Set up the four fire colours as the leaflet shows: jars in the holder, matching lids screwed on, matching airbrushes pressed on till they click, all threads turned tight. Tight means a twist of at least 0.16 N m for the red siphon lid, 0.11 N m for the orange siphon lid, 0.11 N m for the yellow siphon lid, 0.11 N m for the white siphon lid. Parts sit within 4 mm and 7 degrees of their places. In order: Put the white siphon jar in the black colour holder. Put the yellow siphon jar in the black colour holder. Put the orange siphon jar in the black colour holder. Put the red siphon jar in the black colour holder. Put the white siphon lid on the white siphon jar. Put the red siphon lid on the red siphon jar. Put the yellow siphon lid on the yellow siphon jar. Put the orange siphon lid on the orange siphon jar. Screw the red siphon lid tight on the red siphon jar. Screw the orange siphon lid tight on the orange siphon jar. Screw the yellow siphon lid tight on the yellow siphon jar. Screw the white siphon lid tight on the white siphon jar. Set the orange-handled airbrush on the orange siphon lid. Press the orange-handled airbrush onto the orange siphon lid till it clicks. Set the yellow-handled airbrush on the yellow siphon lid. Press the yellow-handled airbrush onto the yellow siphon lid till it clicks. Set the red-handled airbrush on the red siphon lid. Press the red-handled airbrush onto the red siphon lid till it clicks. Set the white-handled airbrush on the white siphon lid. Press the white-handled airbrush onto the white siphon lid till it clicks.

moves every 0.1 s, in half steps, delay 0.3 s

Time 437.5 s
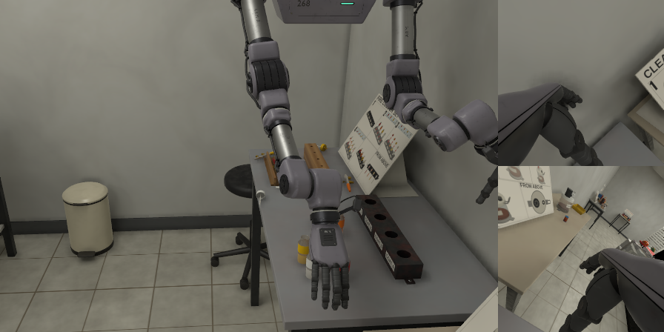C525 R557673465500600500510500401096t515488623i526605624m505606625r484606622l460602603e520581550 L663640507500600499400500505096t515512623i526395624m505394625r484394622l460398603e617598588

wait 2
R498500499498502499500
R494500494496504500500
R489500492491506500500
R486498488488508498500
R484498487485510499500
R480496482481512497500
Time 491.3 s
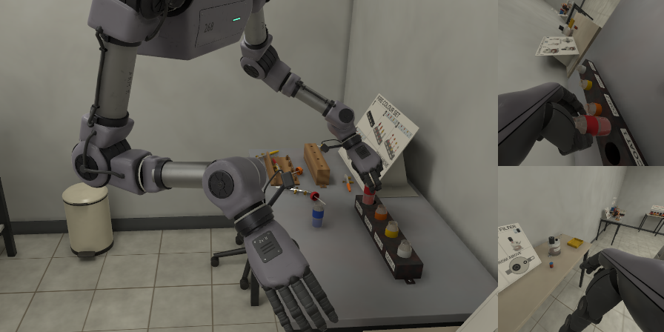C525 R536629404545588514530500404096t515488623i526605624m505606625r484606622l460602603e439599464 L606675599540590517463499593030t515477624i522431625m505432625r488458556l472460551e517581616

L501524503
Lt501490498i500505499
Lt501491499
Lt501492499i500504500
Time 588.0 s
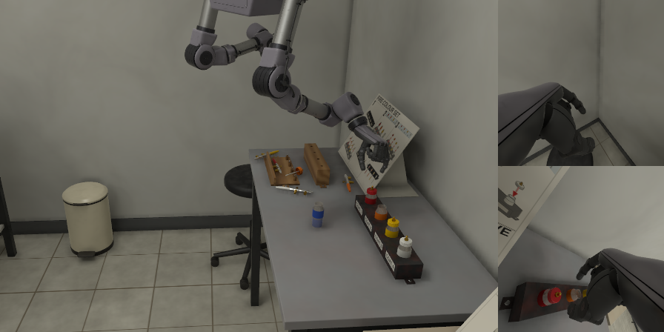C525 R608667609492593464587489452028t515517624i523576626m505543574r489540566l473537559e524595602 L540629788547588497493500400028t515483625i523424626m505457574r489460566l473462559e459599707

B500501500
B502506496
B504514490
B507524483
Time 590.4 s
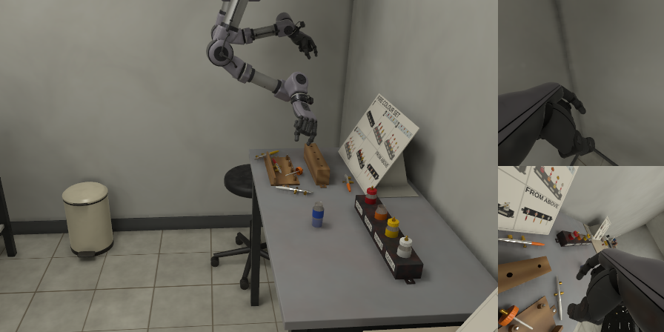C525 R555667670476593473553489416028t515517624i523576626m505543574r489540566l473537559e477595703 L581628859540588475446500416028t515483625i523424626m505457574r489460566l473462559e471599827

hold
hold
hold
hold
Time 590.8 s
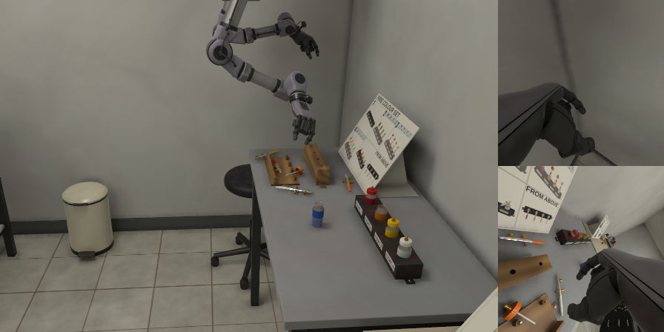C525 R555667670475593473552489415028t515517624i523576626m505543574r489540566l473537559e477595705 L582629859539588474446500416028t515483625i523424626m505457574r489460566l473462559e472599828

hold
R500504500 L500504500
R500518500e500518500 L500518500e500518500
R500534500e500536500 L500534500e500536500
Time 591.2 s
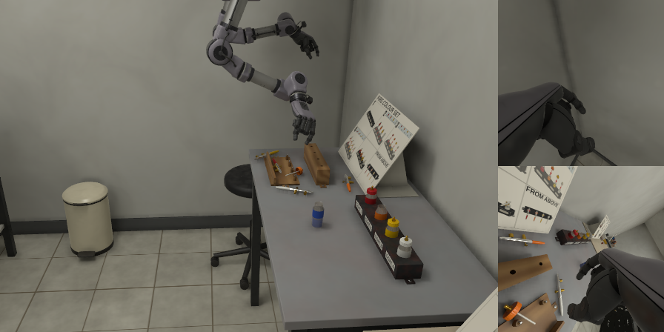C525 R555667670475593473552489415028t515517624i523576626m505543574r489540566l473537559e477595705 L582628859539588474446500416028t515483625i523424626m505457574r489460566l473462559e472599828

R500548500e500546500 L500548500e500546500
R500552500e504544502 L500552500e498542499
R500550500e504544502 L500550500e498542499
R500544500e500544500 L500544500e500544500
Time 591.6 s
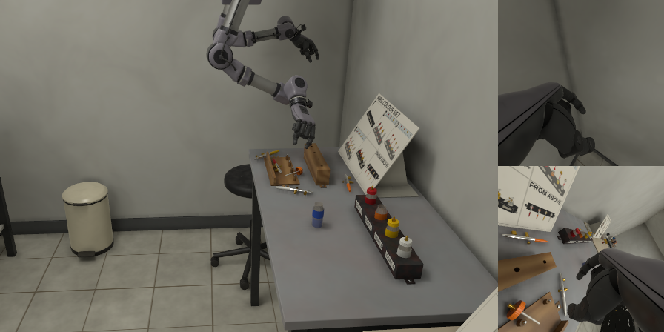C525 R555673670475593473552489415028t515517624i523576626m505543574r489540566l473537559e477601705 L582635860539588474446500416028t515483625i523424626m505457574r489460566l473462559e472605828

R500536500e496542498 L500534500e502544501
R500520500e495530497 L500520500e502534501
L500506500
hold
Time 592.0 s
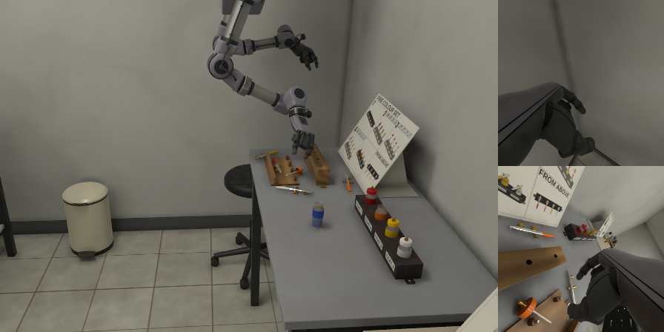C525 R555683670475593473552489415028t515517624i523576626m505543574r489540566l473537559e478610705 L582645859539588474446500416028t515483625i523424626m505457574r489460566l473462559e471614828

hold
hold
hold
hold
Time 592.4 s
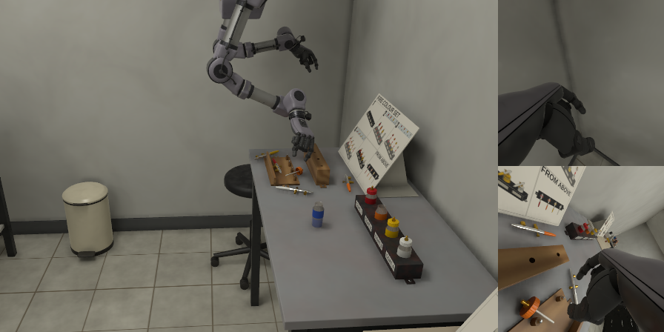C525 R555683670475593473552489415028t515517624i523576626m505543574r489540566l473537559e477612705 L582645860540588474445500416028t515483625i523424626m505457574r489460566l473462559e472616828

hold
hold
hold
hold
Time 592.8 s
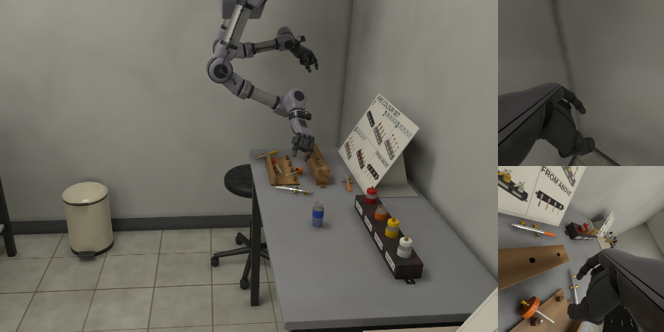C525 R555684670475593473552489415028t515517624i523576626m505543574r489540566l473537559e477612705 L582645859539588474446500416028t515483625i523424626m505457574r489460566l473462559e472616828

hold
hold
hold
hold
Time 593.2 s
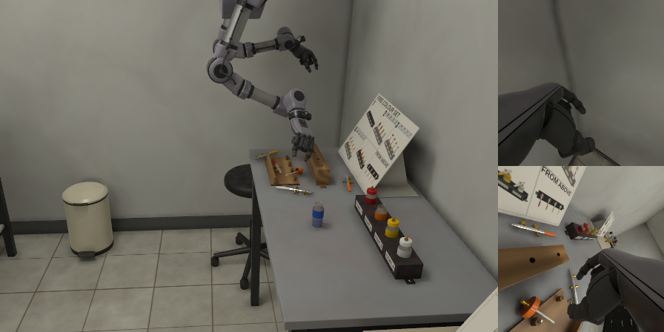C525 R555684670475593473552489415028t515517624i523576626m505543574r489540566l473537559e477612705 L582645859539588474446500416028t515483625i523424626m505457574r489460566l473462559e472616828

hold
R502510513505504496500
R506520526510506494500
R510528540514510491500
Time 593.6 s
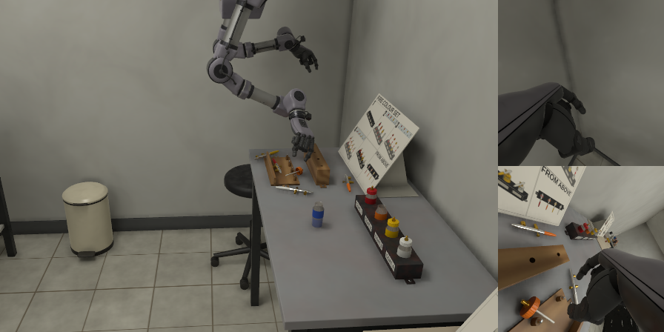C525 R555684670475593473552489415028t515517624i523576626m505543574r489540566l473537559e477612705 L582645859539588474446500416028t515483625i523424626m505457574r489460566l473462559e472616828

R513532543516512488500
R509530539513510489500
R505522528511506492500
R505512516
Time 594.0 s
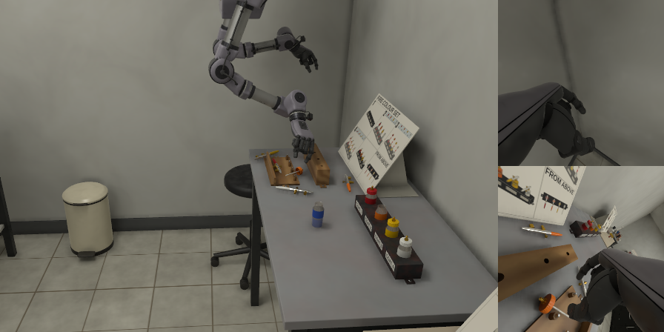C525 R557689678480596483546494411028t515517624i523576626m505543574r489540566l473537559e479613710 L582645860540588475446500416028t515483625i523424626m505457574r489460566l473462559e472616828

hold
hold
hold
hold
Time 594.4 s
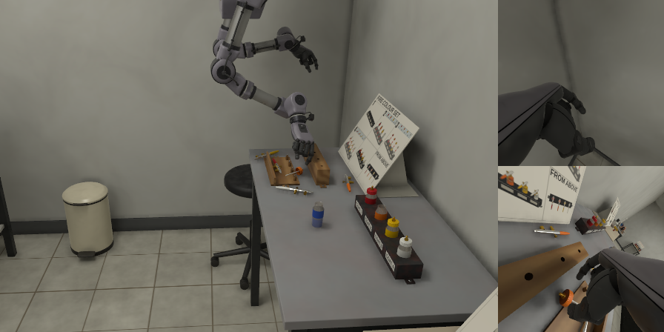C525 R558692682483598488543496410028t515517624i523576626m505543574r489540566l473537559e480614712 L582645859539588474446500416028t515483625i523424626m505457574r489460566l473462559e472616828

hold
hold
hold
hold
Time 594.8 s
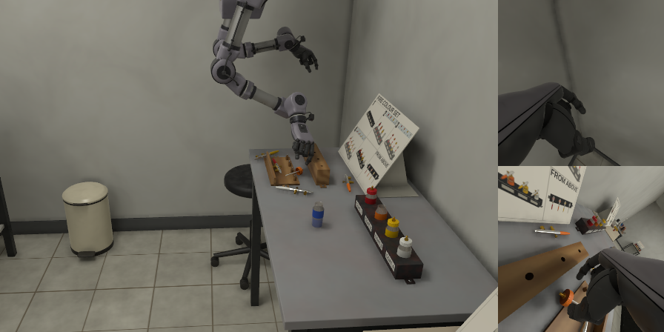C525 R558692682483598488543496410028t515517624i523576626m505543574r489540566l473537559e480614712 L582645859539588474446500416028t515483625i523424626m505457574r489460566l473462559e472616828

hold
hold
hold
hold
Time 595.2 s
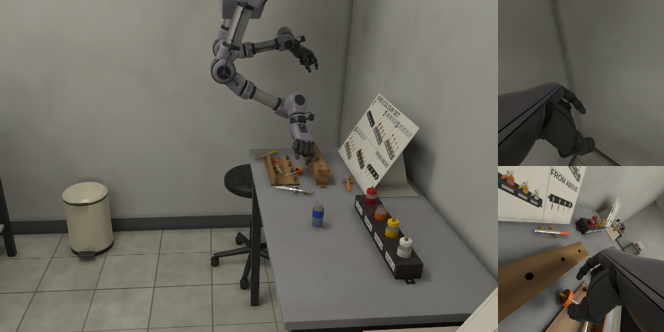C525 R558692682483598488543496410028t515517624i523576626m505543574r489540566l473537559e480614712 L582645859539588474446500416028t515483625i523424626m505457574r489460566l473462559e472616828

hold
hold
hold
hold
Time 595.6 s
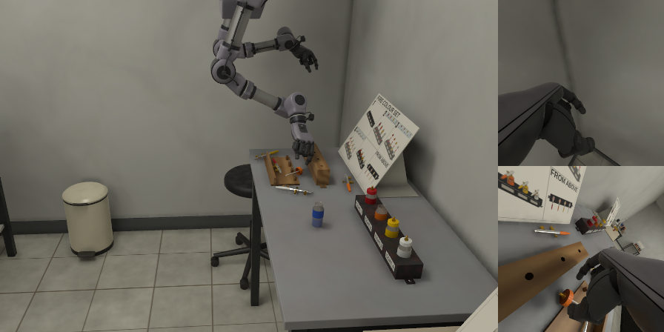C525 R558692682483598488543496410028t515517624i523576626m505543574r489540566l473537559e480614712 L582645859539588474446500416028t515483625i523424626m505457574r489460566l473462559e472616828

hold
hold
hold
hold
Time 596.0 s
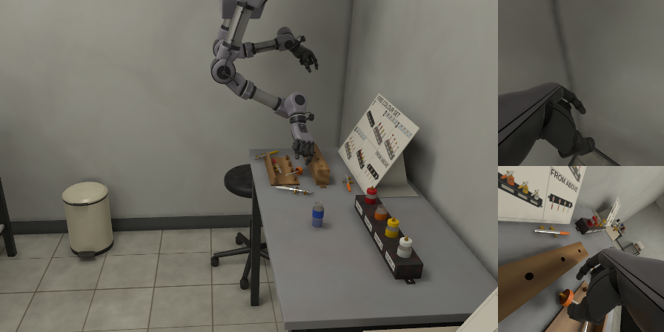C525 R558692682483598488543496410028t515517624i523576626m505543574r489540566l473537559e480614712 L582645859539588474446500416028t515483625i523424626m505457574r489460566l473462559e472616828

hold
hold
hold
hold
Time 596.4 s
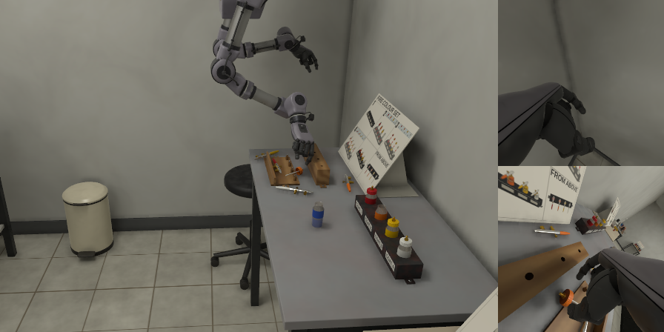C525 R558692682483598488543496410028t515517624i523576626m505543574r489540566l473537559e480614712 L582645859539588474446500416028t515483625i523424626m505457574r489460566l473462559e472616828

hold
hold
hold
hold
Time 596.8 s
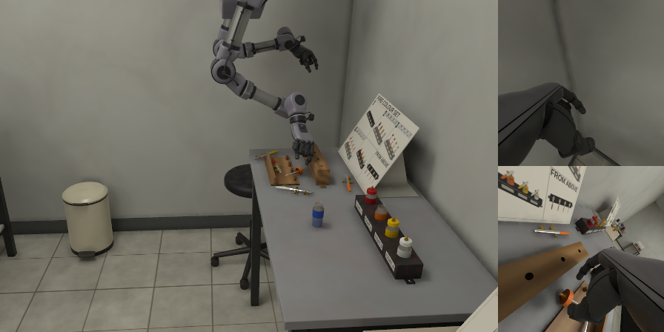C525 R558692682483598488543496410028t515517624i523576626m505543574r489540566l473537559e480614712 L582645859539588474446500416028t515483625i523424626m505457574r489460566l473462559e472616828

hold
hold
hold
hold
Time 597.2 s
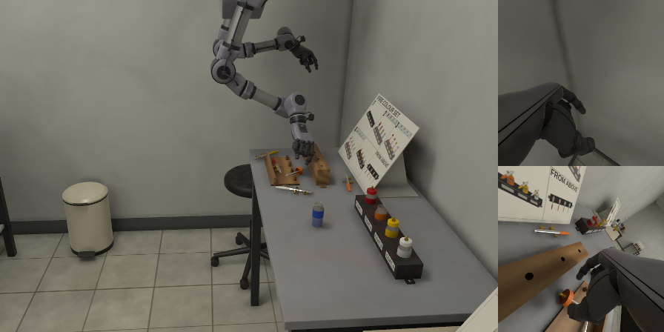C525 R558692682483598488543496410028t515517624i523576626m505543574r489540566l473537559e480614712 L582645859539588474446500416028t515483625i523424626m505457574r489460566l473462559e472616828

hold
hold
hold
hold
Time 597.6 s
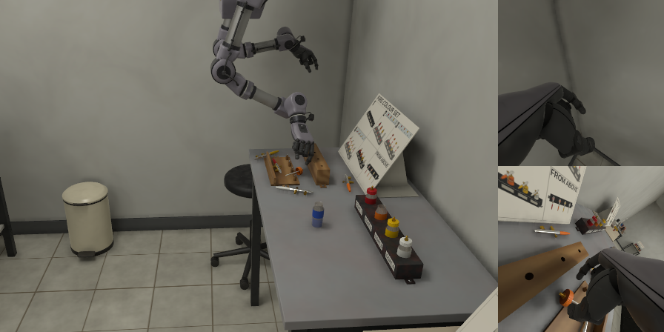C525 R558692682483598488543496410028t515517624i523576626m505543574r489540566l473537559e480614712 L582645859539588474446500416028t515483625i523424626m505457574r489460566l473462559e472616828

hold
hold
hold
hold
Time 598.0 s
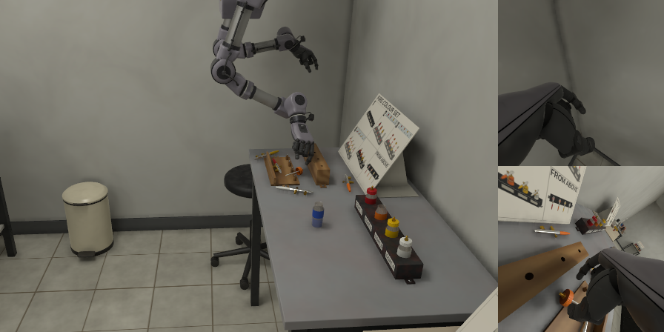C525 R558692682483598488543496410028t515517624i523576626m505543574r489540566l473537559e480614712 L582645859539588474446500416028t515483625i523424626m505457574r489460566l473462559e472616828

hold
hold
hold
hold
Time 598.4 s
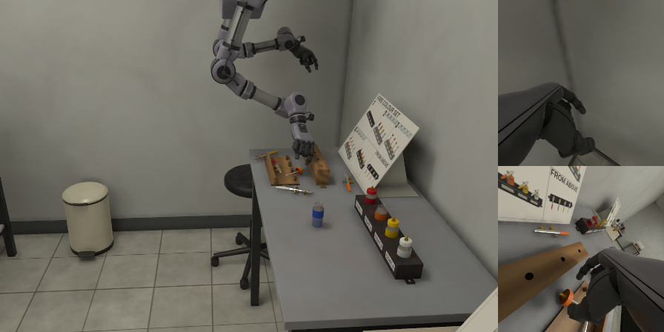C525 R558692682483598488543496410028t515517624i523576626m505543574r489540566l473537559e480614712 L582645859539588474446500416028t515483625i523424626m505457574r489460566l473462559e472616828

hold
hold
hold
hold
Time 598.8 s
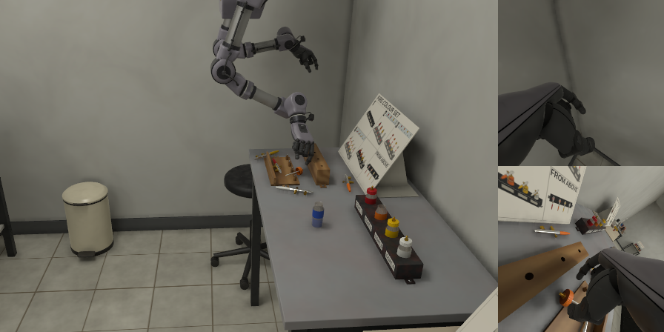C525 R558692682483598488543496410028t515517624i523576626m505543574r489540566l473537559e480614712 L582645859539588474446500416028t515483625i523424626m505457574r489460566l473462559e472616828

hold
hold
hold
hold
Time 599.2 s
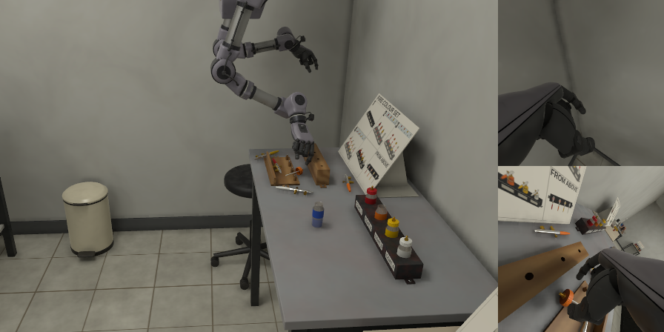C525 R558692682483598488543496410028t515517624i523576626m505543574r489540566l473537559e480614712 L582645859539588474446500416028t515483625i523424626m505457574r489460566l473462559e472616828

hold
hold
hold
hold
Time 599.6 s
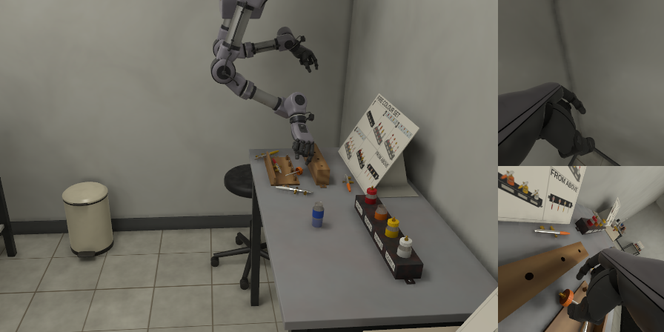C525 R558692682483598488543496410028t515517624i523576626m505543574r489540566l473537559e480614712 L582645859539588474446500416028t515483625i523424626m505457574r489460566l473462559e472616828

hold
hold
hold
hold
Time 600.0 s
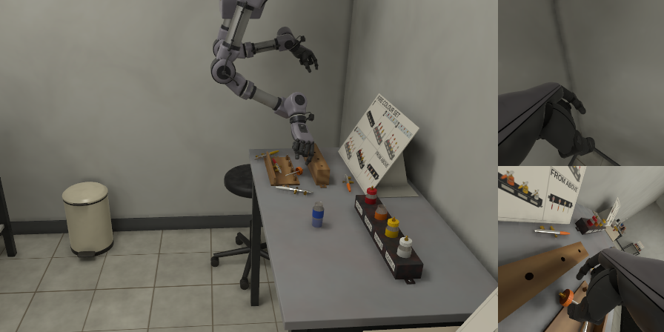C525 R558692682483598488543496410028t515517624i523576626m505543574r489540566l473537559e480614712 L582645859539588474446500416028t515483625i523424626m505457574r489460566l473462559e472616828

hold
hold
hold
hold
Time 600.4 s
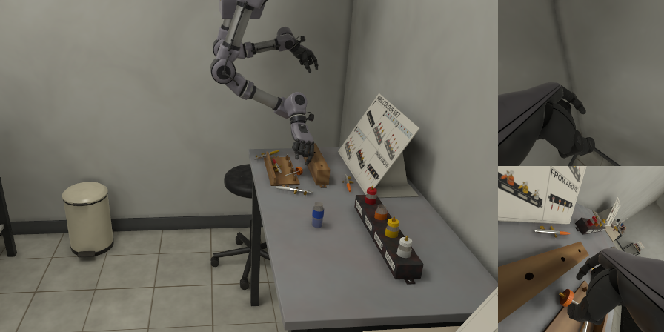C525 R558692682483598488543496410028t515517624i523576626m505543574r489540566l473537559e480614712 L582645859539588474446500416028t515483625i523424626m505457574r489460566l473462559e472616828

hold
R496516498
R494532494
R492538493
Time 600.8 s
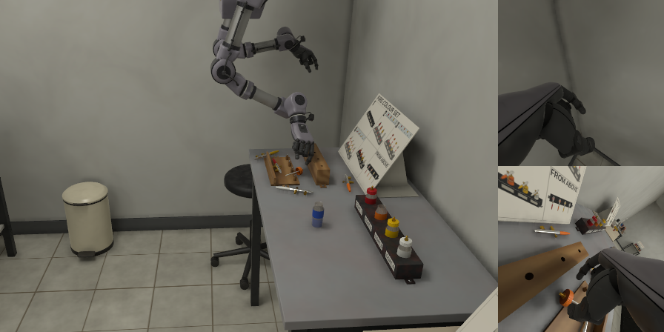C525 R558692682483598488543496410028t515517624i523576626m505543574r489540566l473537559e480614712 L582645859539588474446500416028t515483625i523424626m505457574r489460566l473462559e472616828

R494534494
R495532497
R495528497
R496516498
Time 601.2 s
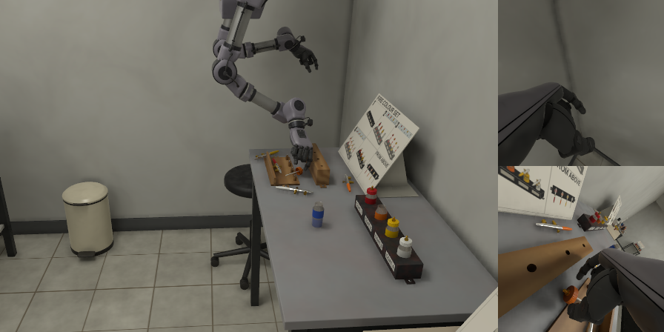C525 R556699681483598488543497410028t515517624i523576626m505543574r489540566l473537559e482614712 L582645859539588474446500416028t515483625i523424626m505457574r489460566l473462559e472616828

hold
hold
Rt501502500i500498500
Rt500505500i499495500
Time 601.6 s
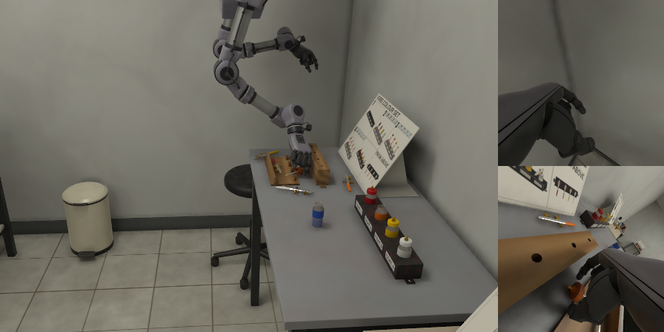C525 R556703681483598488543497410029t515516624i523576626m505543574r489540566l473537559e483615712 L582645859539588474446500416028t515483625i523424626m505457574r489460566l473462559e472616828

hold
Ri499495500
R498502499t500504500i499495500
Rt500504500i499495500
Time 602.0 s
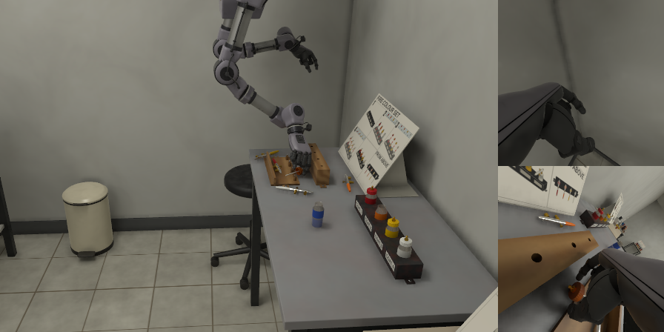C525 R556703681483598488543497410024t515519624i523572626m505543574r489540566l473537559e483615712 L582645860539588474446500416028t515483625i523424626m505457574r489460566l473462559e472616828

Ri499495500
Rt500504500i499495500
Rt500504500i499495500
Rt501503500i500497499
